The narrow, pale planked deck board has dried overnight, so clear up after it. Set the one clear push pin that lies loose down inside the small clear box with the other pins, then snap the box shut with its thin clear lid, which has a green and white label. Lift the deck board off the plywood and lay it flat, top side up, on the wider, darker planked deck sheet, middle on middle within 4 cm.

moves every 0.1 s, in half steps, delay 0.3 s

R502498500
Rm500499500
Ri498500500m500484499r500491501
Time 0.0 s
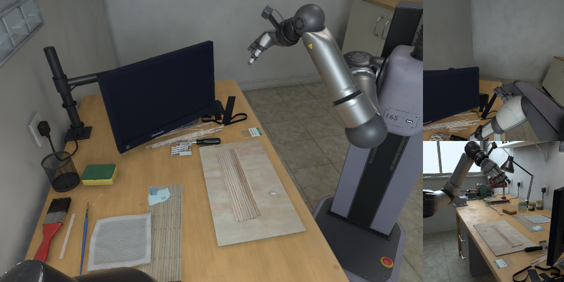C536 R524579459433573510514500599081t513490603i518589604m503590605r489590602e588605399

Ri496500500m500463488r500464495
Ri496500500m501453468r502446473
Ri497500500m502464463r502456456
Rm501484473r502480460
Rm501496488r501497478
Rm500498494
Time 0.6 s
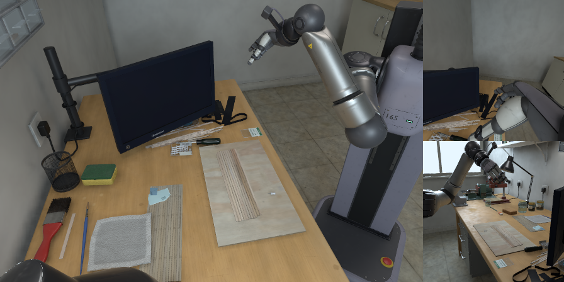C536 R524579459433573510514500599065t513490603i514589604m504545585r490543588e588605399

Rt500501500m500500496r500500497
R499506496489508498500t500508501i500492501m500500497r500500499
R494518493473520496500t500511498i500489497
R489534486451536492500t500514492i500487491
R484548481434552487500t500513487i500488487
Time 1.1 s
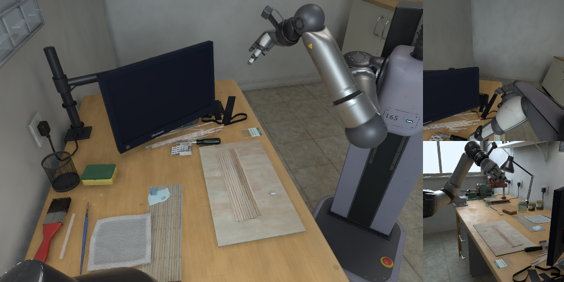C536 R524579459433573509514500599060t513490603i513588604m505537563r492534556e588605399

R480558473421564486500t500510489i500490490
R479562470417574485500t500510493i500490495e468412515
R478564464415580483500t501509497i501490498e490392512
R481562459417584483500i501495500e497384517
R484562452419586484500i501495500e499392523
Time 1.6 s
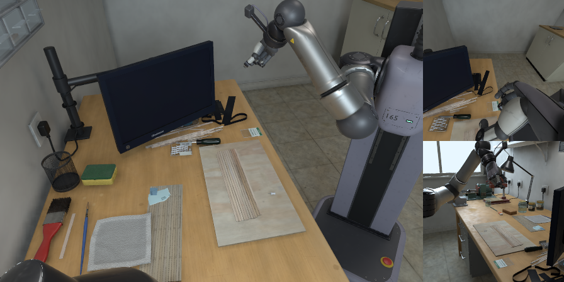C536 R521587455439579500543533584030t513510592i513568592m505537563r492534556e581599400

R485560450423590483500t500501500i501496500e502396528
R487558446425592485500i500496500e507398533
R488556441427594485500t500502500i500498500e510398539
R487552439427594485500t500504500e514398546
R489548437427596483500t500502499i500497499e515400552
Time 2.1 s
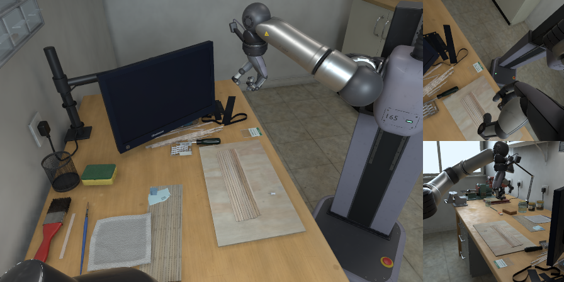C536 R517601446444582488579558519017t514518590i515558592m505537563r492534556e580579404

R489544437427594483500t500506498i501493497m500500498r500500498e512418549
R489540437426594481500t500501500i500498500m500500499r500500499e509446535
R489538439428594480500t500501501i499503501m500500501r500500501
R488536441428594478500m500500501r500500501
R488532441428594478500
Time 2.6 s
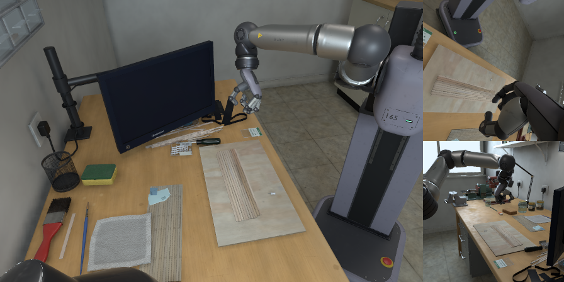C536 R514611434443580484571539441010t514522589i515553590m505537561r492534555e582559413

R488530443428594478500i500501500
R489528445428594476500e519466523
R489530449427592474500e516442548
R492528451429592472500e509426572
R498530449430592470500e509446555
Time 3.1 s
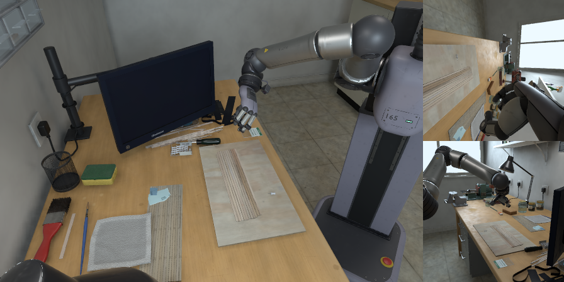C536 R511618423443580482526496403012t514522591i514557592m505537562r492534556e584555415

R504530450432592467500e513466534
R511532453431592465500e513482516
R518534459431592465500e515492505
R524534466431592465500e514496499
R533536473431592465500e514498497
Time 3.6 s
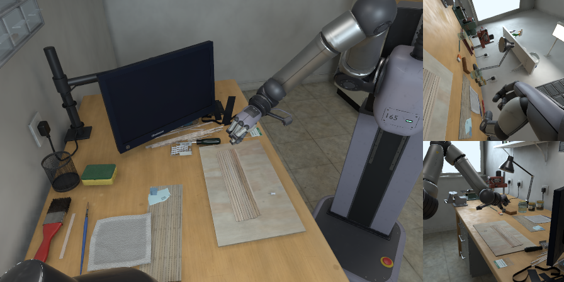C536 R509625412446581477455450426012t514522591i514557592m505537562r492534556e586545424

R542536477432594467500e506496501
R549536482434596469500e506498499
R558538486437598470500e493500504
R563538489441600471500e490504500
R570540492445604471500e485508495
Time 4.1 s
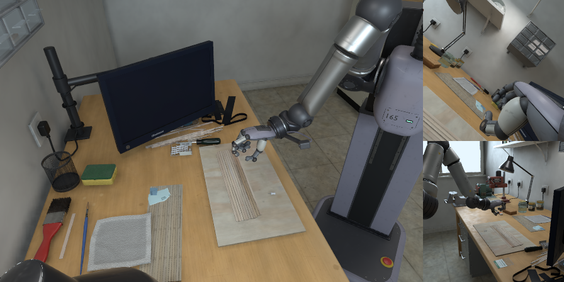C536 R514631405449581472416445495012t514522591i514557592m505537562r492534556e589544425

R574540493451606471500e478514492
R578542494457610470500e465520491
R578542494463612469500
R578544494471612467500
R568544494479604468500
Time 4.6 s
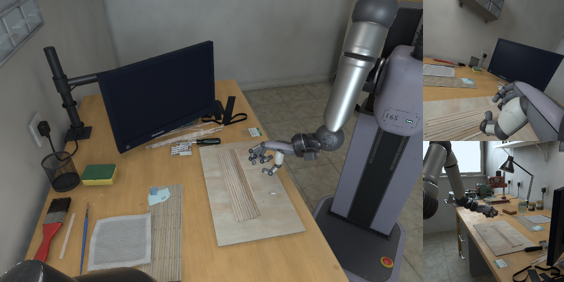C536 R526639402445580476432474568012t514522591i514557592m505537562r492534556e587545424

R554546495484590471500
R532550497489566478500
R508554500
R494544501
R492528502
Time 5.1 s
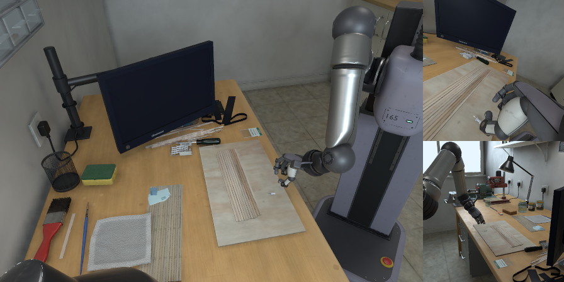C536 R539648401453588497491498600012t514522591i514557592m505537562r492534556e576552422

hold
hold
hold
hold
hold
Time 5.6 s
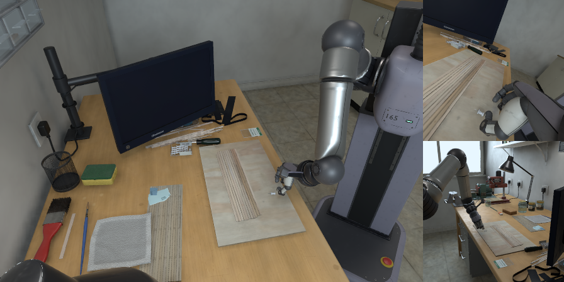C536 R539655401456590501502500600012t514522591i514557592m505537562r492534556e571558420

hold
hold
R504496499
hold
hold
R502498502
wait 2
R491514496500496500500
R484526491500492500500
R480534492500490500500
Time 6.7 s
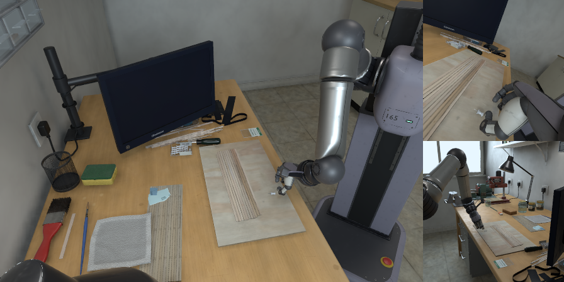C536 R539655402456590501502500600012t514522591i514557592m505537562r492534556e571558420

R482534493
R491530496500494502500
R495524497
R500516498
R500510500500500500500
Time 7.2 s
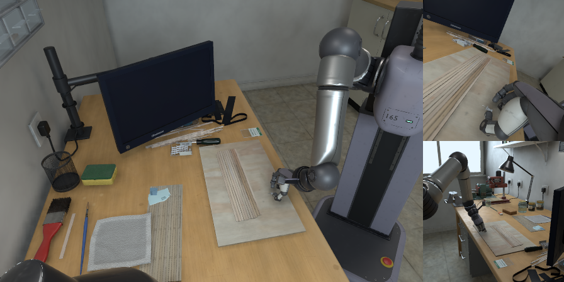C536 R536660400457590499498500600012t514522591i514557592m505537562r492534556e570561418

Rt500499501
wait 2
R500506500t500504501i500496501
R500504500
Ri500496501
Ri500496501
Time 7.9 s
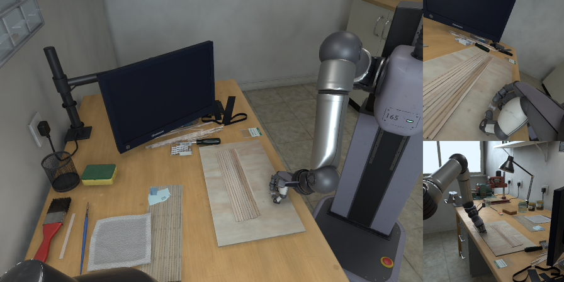C536 R536661400456590498496500600011t515523589i515557591m505537562r492534556e569563417

Ri500496501
Rt499499500i500495500
Rt499497500i501495500
Ri501495500
Ri500496501
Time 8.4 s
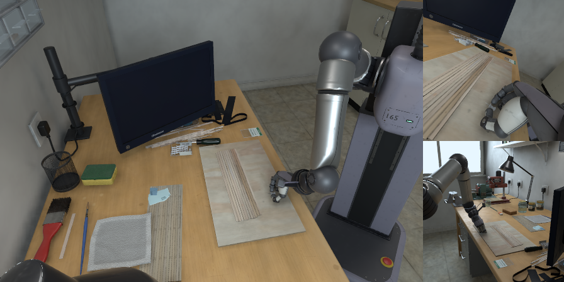C536 R536661400456590499497500600005t515526590i515551591m505536562r492534556e569563417

Ri500496501
Ri500496500
Rt499501500i500499499
Rt500504499i501498498m500500498r500500498
Rm500500497
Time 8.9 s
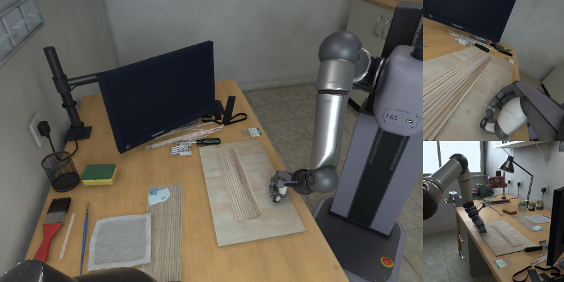C536 R536661400456590499497500600004t515525590i516545591m505536562r492534556e569563417

Ri500498499r500500497
Ri500497499m500500497
Rt499502500r500500498
Rm500500497r500500498
Rr500500498
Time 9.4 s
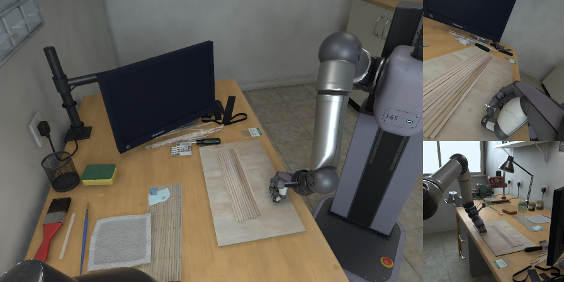C536 R536662400456590499497500600000t515527589i516544590m505537560r492534553e569564417

hold
Rt499503500i500497499m500500498r500501498
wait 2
R500492502m500501499r500501499
R499480504t499502500i500497500m500501500
R488464511i500498500m500500501e504474518
R477452519m500500502r500500501e499464527
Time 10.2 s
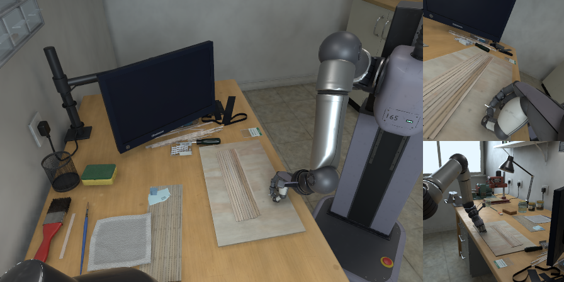C536 R536662400456590498497500600000t515527589i516543591m505537555r492535549e569564417

R460442533r500499502e492458540
R442440547t501503499i501497498e484456552
R421446561498498498500e473462565
R405458575497498495500e464470571
R392474588496496493500
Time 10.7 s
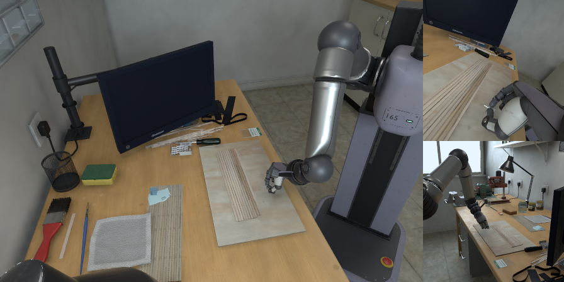C536 R531654403456590499497500600000t514527590i516543592m505537556r492535550e569559421

R381486596496496493500
R376494600496496493500
R374496602496496493500
R373496604496494493500
R375498604494494493500
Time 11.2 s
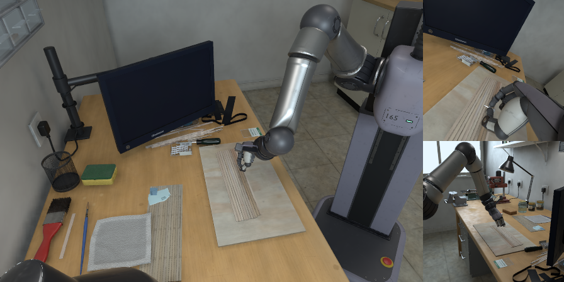C536 R513648417459591496495502600000t515527590i517543591m505537556r492535550e562553435

R378502601497494495500e453534569
R383506596497496495500e455542558
R392512588
R402518578
R418520566
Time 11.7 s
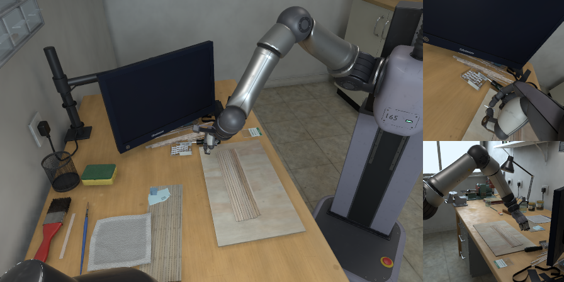C536 R485647439465593492492506599000t515527590i517543591m505537556r492535550e550557451

R435520552
R460514533
R479506519
R493500506
hold
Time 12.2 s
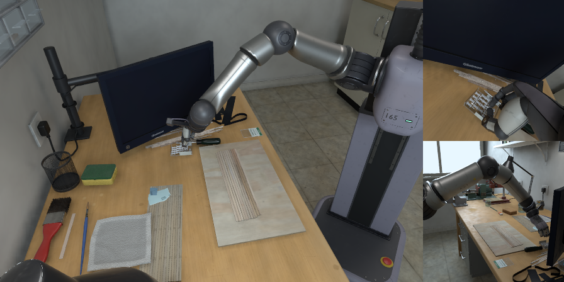C536 R468651453467594491491506599000t515527590i517543591m505537556r492535550e543567459

hold
hold
R495518503
R489536504
R489544504
R493538504
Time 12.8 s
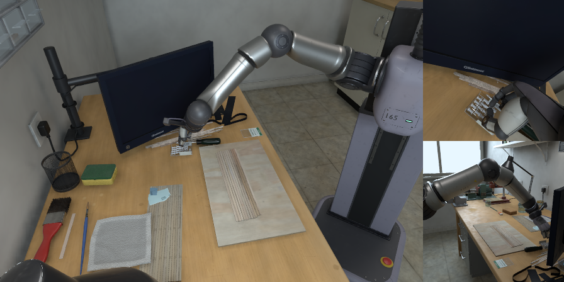C536 R466652454467594491491506599000t515527590i517543591m505537556r492535550e542570460

R498522500
R502510500
hold
hold
hold
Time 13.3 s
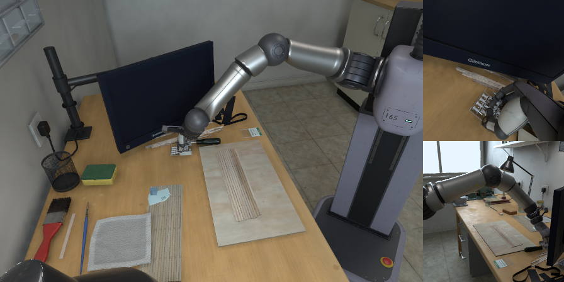C536 R464659455467594491491506599000t515527590i517543591m505537556r492535550e540575458

hold
Rt501502500i500499500
Rt499500500i500499500
Rt500498500i500502500
Rt500497500i500503500
Rt500495500i500504499
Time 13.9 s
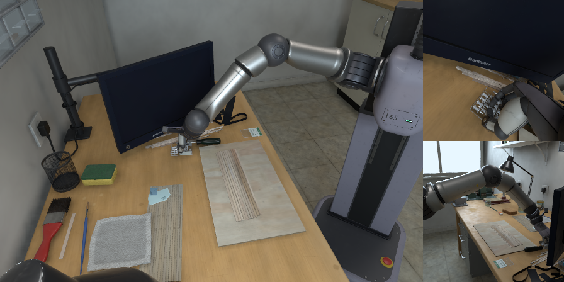C536 R464659455467594491491506599000t515527590i516543592m505537556r492535550e539576458

Rt500496500i500504500
Rt500497500
hold
Rt500499500
hold
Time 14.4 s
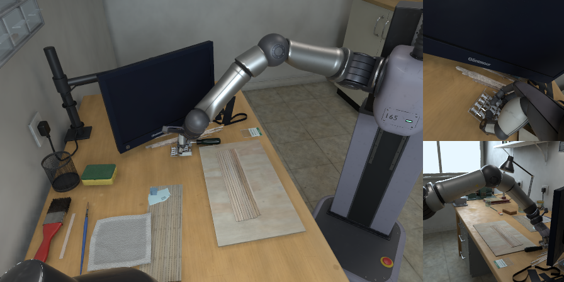C536 R464659455467594491491506599007t515523590i516547591m505537556r492535550e539576458

Rt500499500
hold
hold
R507472503t499490501i498515500m500499503r500500502
R513444505t497482503i496526499m500499504r500499504
R531424510t498484504i496523500m500500505e527432523
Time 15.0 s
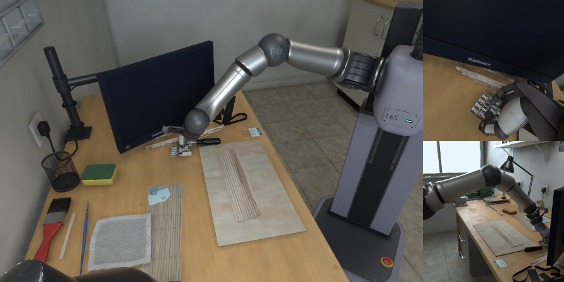C536 R464659455467594491491506599009t515522590i517548591m505537556r492535550e540576458

R555424519500498500500t499494501i498511501r500500503e537416529
R590448532502496498500t500501499i500501501m500500502
R620474544505494497500r500500501
R642494552505492497500i500498500
R653504556507492496500
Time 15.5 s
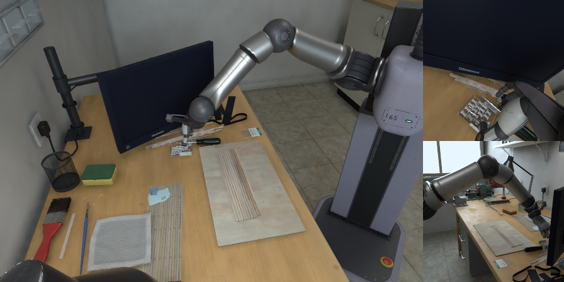C536 R467650456466594491491506599037t513506594i513573592m505537561r492534554e543567461

R657506557507492494500e569426496
R657508559507492494500e572432463
R651512556505494495500e571446428
R644516554505494495500e559462422
R628524547e536482437
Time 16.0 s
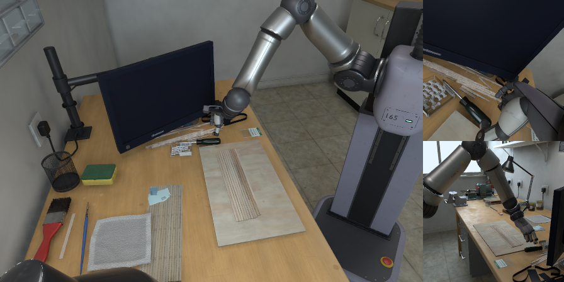C536 R496648467469595493484502599033t513508592i513570592m505536562r492534555e555549466

R611532542504498497500e513498463
R591538534e491510488
R573536528
R548526516
hold
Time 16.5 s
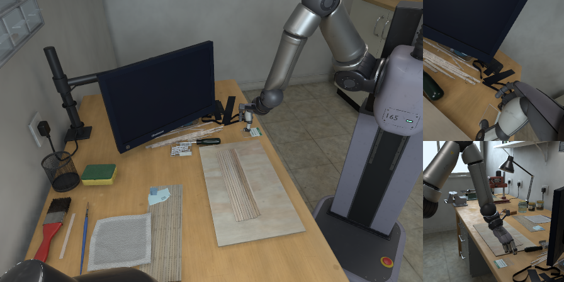C536 R522653477471595494481500598033t513508592i513570592m505536562r492534555e565542454

hold
R504500499
hold
R502498500
R502500500
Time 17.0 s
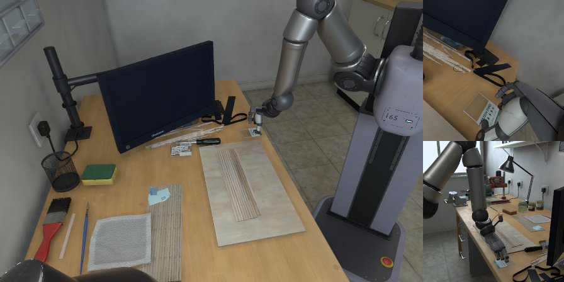C536 R530657480471596495481500598033t513508592i513570592m505536562r492534555e563544454

R500512498500502500500
R497524496
R495532497
R498530498
R500520498
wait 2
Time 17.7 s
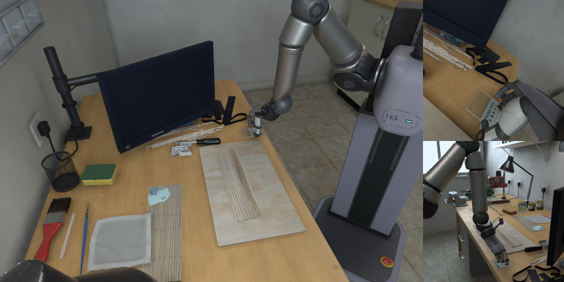C536 R529661479471596495482500598033t513508592i513570592m505536562r492534555e560546455

hold
Rt499503499i500496499
Rt499501500i500498500
Rt499504500i500496499m500500498r500500498
Rt500504500m500500497
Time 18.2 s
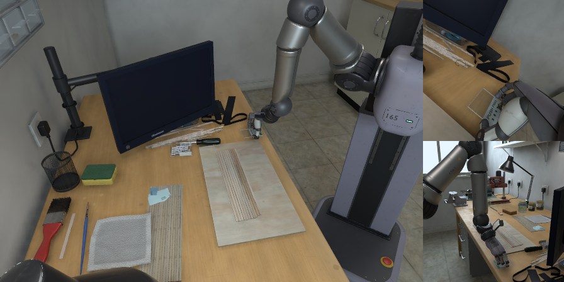C536 R529662479471596495482500598032t513509591i513570592m505536562r492534555e557548455

Rr500500497
Rm500500497
Rr500500498
Rm500500497r500500498
Rr500500498
hold
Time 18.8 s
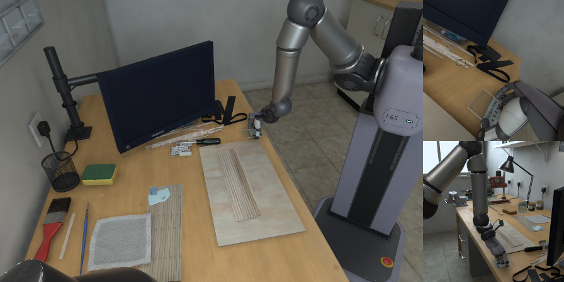C536 R529662479471596494482500598030t513510591i513569592m505537558r492534552e557548455

Rm500501498r500501498
hold
R500492500
R500482500
R493470497
R484460493500502500500
R464446485
R442436477500504500500
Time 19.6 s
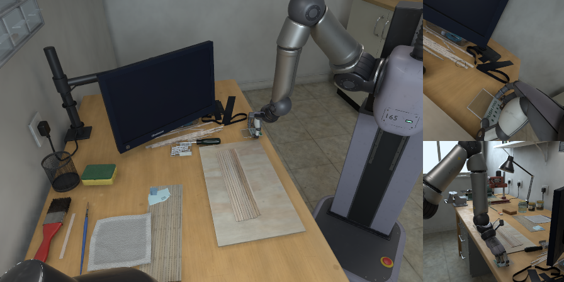C536 R529661479472596495482500598031t513510591i513569592m505538554r492535549e558548455

R417438466500504500500
R398448460500506500500
R376468452500508500500
R360486445500508500500
R351498441500510500500
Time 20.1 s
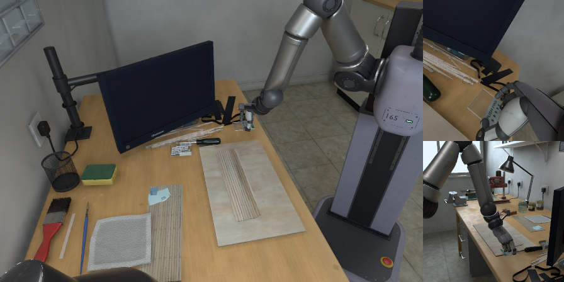C536 R521652476471596496484500599031t513510591i513569592m505538554r492535549e566542452

R349504442498510500500
R358508446498510500500
R370512454498508500500
R387518460
R405520467
